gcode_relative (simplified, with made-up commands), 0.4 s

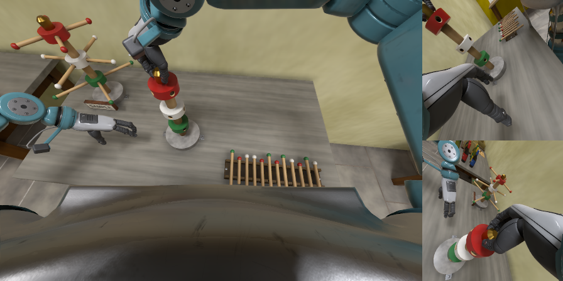R 420 134 345, 1 1 -100, 65 76 2, 23, tips 16 27 124, 22 64 125, 4 66 125. L 345 341 132, 0 0 -100, -35 94 0, 94, tips 15 8 124, 21 -101 125, 4 -102 126. Base. Head 0 65. Camera 122 0 597, 42 0 -91, 1 -100 0

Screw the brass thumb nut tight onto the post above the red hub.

T1 G91 G1 X-1.4 Y-2.2 Z0.0 A-0.2 B0.3 C34.2 S25.1
T1 M100 (thumb) -1.2 -27.1 9.1
T1 M100 (index) 1.5 17.6 5.9
T1 M100 (middle) -0.5 11.4 3.8
T2 G91 G1 X0.0 Y0.0 Z0.0 A0.0 B0.0 C0.0 S94.1
